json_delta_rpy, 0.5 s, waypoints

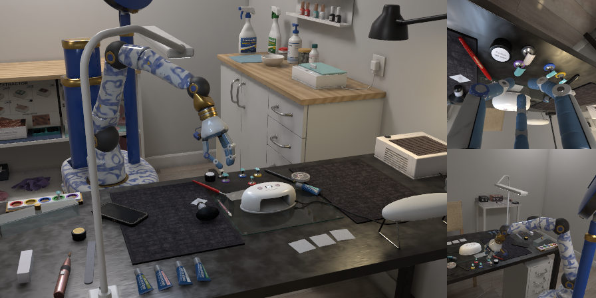R 547 252 815, 49 14 -86, 17 95 25, 27, tips 0 -22 147, 18 11 146, -18 11 146. Base. Camera 1844 -475 1418, -82 45 -35, 48 88 0

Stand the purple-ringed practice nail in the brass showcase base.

{"arm": {"position": {"x": 14.2, "y": -3.9, "z": -40.6}, "rotation": {"roll": 0.3, "pitch": 0.0, "yaw": -1.4}, "thumb": {"thumb_x": 0.0, "thumb_y": 0.0, "thumb_z": -0.8}, "index": {"index_x": 0.3, "index_y": 0.2, "index_z": 0.1}, "middle": {"middle_x": -0.2, "middle_y": 0.2, "middle_z": 0.0}}}
